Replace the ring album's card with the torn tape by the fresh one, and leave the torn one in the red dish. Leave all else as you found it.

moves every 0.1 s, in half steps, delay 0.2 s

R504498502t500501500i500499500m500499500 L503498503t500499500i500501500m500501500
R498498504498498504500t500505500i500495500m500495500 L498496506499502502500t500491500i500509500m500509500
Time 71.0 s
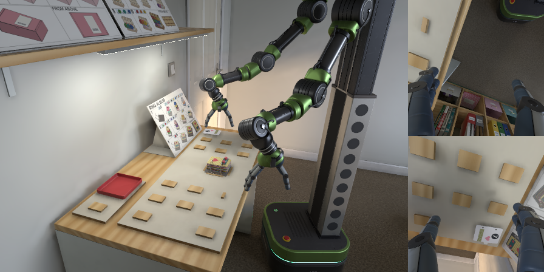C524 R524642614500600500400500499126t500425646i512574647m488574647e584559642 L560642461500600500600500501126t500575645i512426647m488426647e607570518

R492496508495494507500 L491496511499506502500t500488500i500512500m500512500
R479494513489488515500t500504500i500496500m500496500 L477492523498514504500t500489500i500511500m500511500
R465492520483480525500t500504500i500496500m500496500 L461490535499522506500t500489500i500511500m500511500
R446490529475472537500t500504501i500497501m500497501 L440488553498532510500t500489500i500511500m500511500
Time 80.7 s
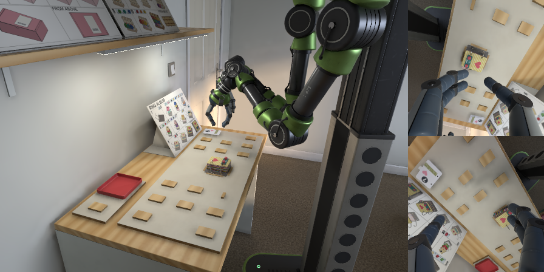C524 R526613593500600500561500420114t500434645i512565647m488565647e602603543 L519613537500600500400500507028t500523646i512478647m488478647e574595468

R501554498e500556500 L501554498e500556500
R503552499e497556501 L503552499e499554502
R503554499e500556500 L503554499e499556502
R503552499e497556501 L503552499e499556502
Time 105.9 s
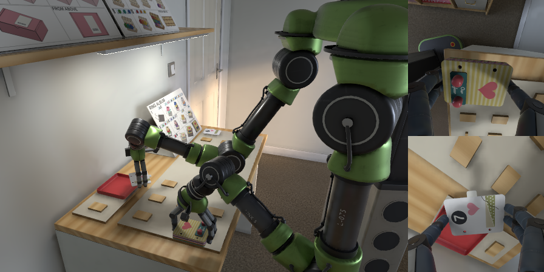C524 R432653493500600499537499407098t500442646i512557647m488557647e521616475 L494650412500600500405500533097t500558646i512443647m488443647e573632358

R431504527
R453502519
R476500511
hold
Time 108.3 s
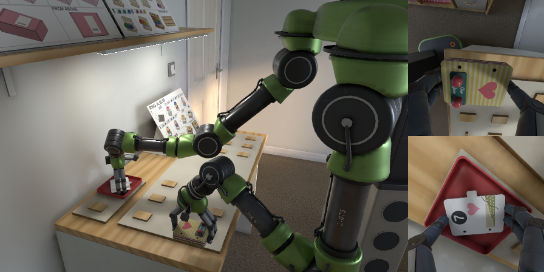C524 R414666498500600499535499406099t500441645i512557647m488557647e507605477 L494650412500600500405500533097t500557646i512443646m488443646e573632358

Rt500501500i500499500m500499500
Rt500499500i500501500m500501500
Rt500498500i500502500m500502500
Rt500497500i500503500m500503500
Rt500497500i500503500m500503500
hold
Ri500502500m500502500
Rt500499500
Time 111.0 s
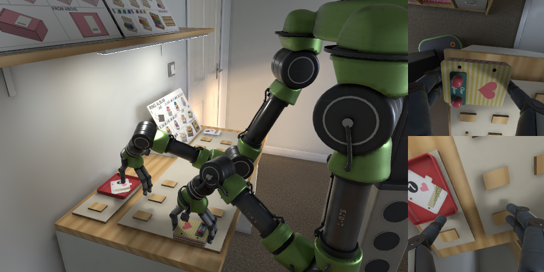C524 R440651470500600499590500456108t500437645i512562647m488562647e537625469 L494650412500600500405500533097t500557646i512443646m488443646e573632358

R530500465499474498500
R518498481
hold
hold
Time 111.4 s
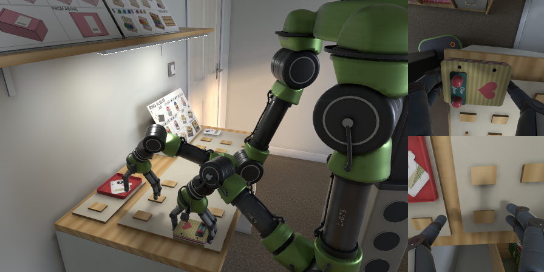C524 R446651463501600500596499473108t500437645i512562647m488562647e542627468 L494650412500600500405500533097t500557646i512443646m488443646e573632358

hold
hold
B500499500
B499495500
B497489500
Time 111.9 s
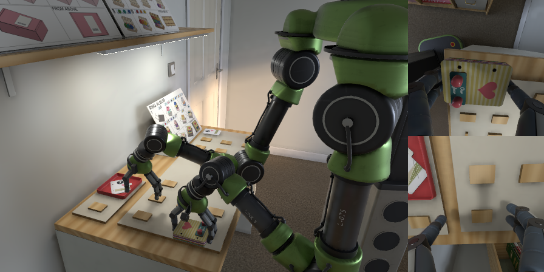C524 R446651463501600499596499474108t500437645i512562647m488562647e542627468 L494650412500600500405500533097t500557646i512443646m488443646e573632358

B495483500
B493477500
B491472500
B490466500
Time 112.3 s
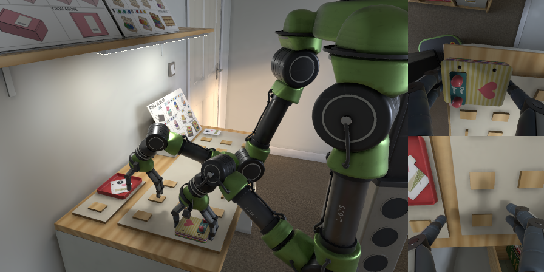C524 R448651469501600500596499474108t500437645i512562647m488562647e544627475 L496651418500600500405500533097t500557646i512443646m488443646e575632364

B488461500
B487456500
B486452500
B485447500
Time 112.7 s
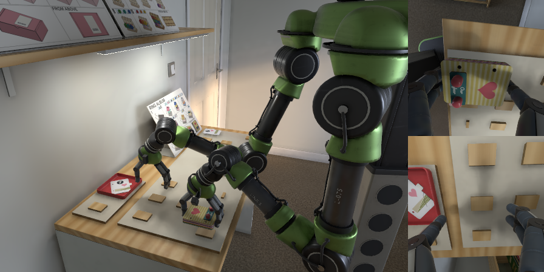C524 R454651484501600500596499474108t500437645i512562647m488562647e550627490 L502651433500600500405500533097t500557646i512443646m488443646e581632380

R502500501 B483443500
B482440500
B481437501
B480434501
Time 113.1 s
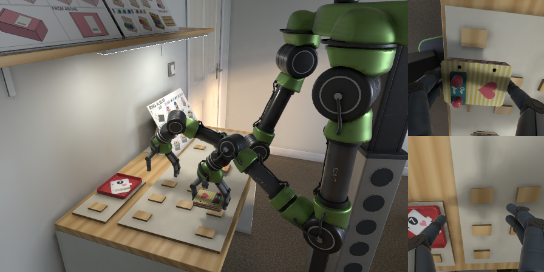C524 R462651508501600499596499474108t500437645i512562647m488562647e558627513 L510651457500600500405500533097t500557646i512443646m488443646e588632403

B480431500
B479429500
B479428500
B478427500
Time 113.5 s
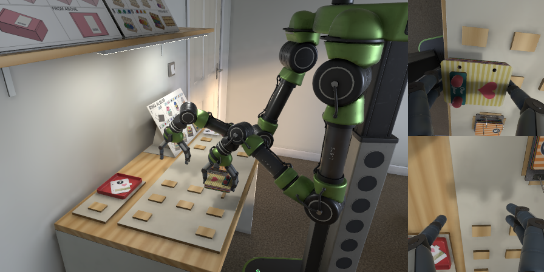C524 R470651532501600500596499474108t500437645i512562647m488562647e565627534 L519650481500600500405500533097t500557646i512443646m488443646e596632424

B478427500
B478427500
B479427500
B479428500
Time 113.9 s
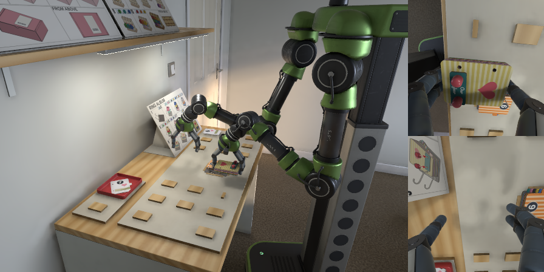C524 R482651566501600499596499474108t500437645i512562647m488562647e579627572 L531650515500600500405500533097t500557646i512443646m488443646e609632462

B479430500
B480432500
B481434500
B481436500
